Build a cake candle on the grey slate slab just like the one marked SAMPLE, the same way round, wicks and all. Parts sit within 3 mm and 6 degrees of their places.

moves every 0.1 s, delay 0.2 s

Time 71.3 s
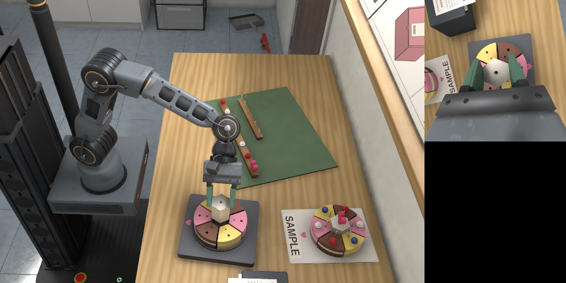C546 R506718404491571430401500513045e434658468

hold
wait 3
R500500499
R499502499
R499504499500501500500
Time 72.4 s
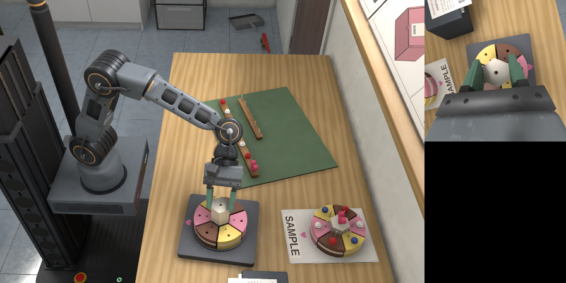C546 R506719404489571430401500516045e435658467

R500506500
R500506500
R500506500
R500505500
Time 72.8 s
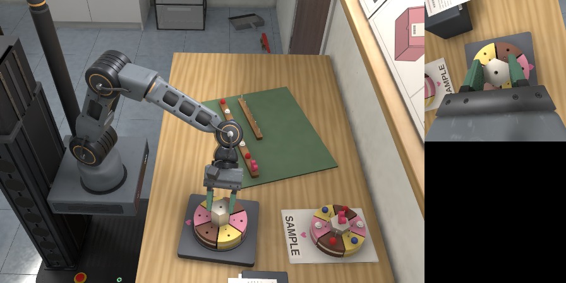C546 R506721404489571430401500516045e436658467

R500505500
R500506500
R500506500
R500506500
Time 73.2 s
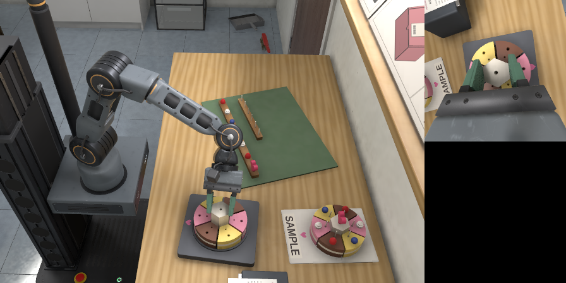C546 R506724404489571430401500516045e437659467

R500505500
R500505500
R500505500
R500506500
